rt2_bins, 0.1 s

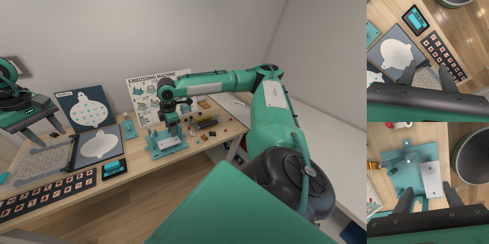R 477 -317 137, 0 0 -100, -95 31 -1, 62. L 604 52 265, 0 0 -100, -40 92 0, 47. Base. Camera 117 -59 571, 54 -52 -66, -69 -73 0

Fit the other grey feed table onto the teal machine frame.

0 132 112 134 128 128 129 86 128 129 127 128 128 130 146 128 128 128
